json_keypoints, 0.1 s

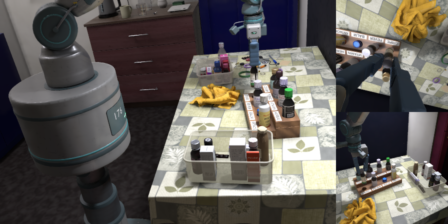R 610 312 178, -1 0 -100, 0 100 0, 21. Base. Camera 582 -922 625, -23 86 -45, 97 18 -15
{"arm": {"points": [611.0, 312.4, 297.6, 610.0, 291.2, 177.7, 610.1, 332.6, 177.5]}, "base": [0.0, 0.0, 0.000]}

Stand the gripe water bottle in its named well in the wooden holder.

{"arm": {"points": [612.5, 318.4, 264.8, 612.2, 299.5, 144.7, 612.2, 338.4, 144.9]}, "base": [0.0, 0.1, 0.000]}
